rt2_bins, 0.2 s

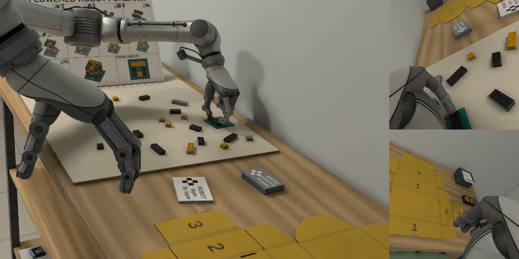R 492 -400 280, 0 0 -100, 100 0 0, 104, tips 9 -10 133, 25 112 135, 7 113 135, -11 113 131. L 700 442 24, -6 -5 -100, -64 77 0, 26, tips 15 -20 122, 19 -76 124, 7 -48 68, -11 -46 60. Base. Camera 619 -997 598, 2 92 -39, 100 2 8

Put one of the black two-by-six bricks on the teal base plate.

0 128 128 128 128 128 128 0 128 128 128 128 128 128 128 128 128 128 128 128 128 128 128 128 128 128 187 128 129 128 128 127 128 128 128 128 128 128 128 128 128 128
